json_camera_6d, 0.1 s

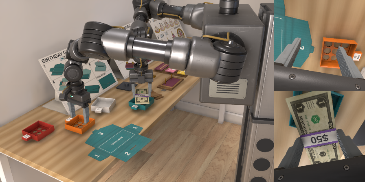R 24 16 1470, 3 90 44, 100 -3 -1, 65. L -237 108 1252, 3 90 44, -80 -24 55, 70. Base. Camera 736, -4 -90 -43
{"right": {"position": [0.024, 0.016, 1.470], "rotation": [-0.008, -0.439, 0.898, 0.999, -0.034, -0.008], "gripper": 0.065}, "left": {"position": [-0.237, 0.108, 1.252], "rotation": [-0.599, 0.367, -0.711, -0.800, -0.239, 0.550], "gripper": 0.070}, "base": [0.000, 0.000, 0.000]}

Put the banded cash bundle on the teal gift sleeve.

{"right": {"position": [0.001, 0.041, 1.417], "rotation": [0.327, -0.418, 0.848, 0.944, 0.113, -0.308], "gripper": 0.059}, "left": {"position": [-0.237, 0.108, 1.252], "rotation": [-0.599, 0.368, -0.711, -0.800, -0.239, 0.550], "gripper": 0.071}, "base": [0.000, 0.000, 0.000]}
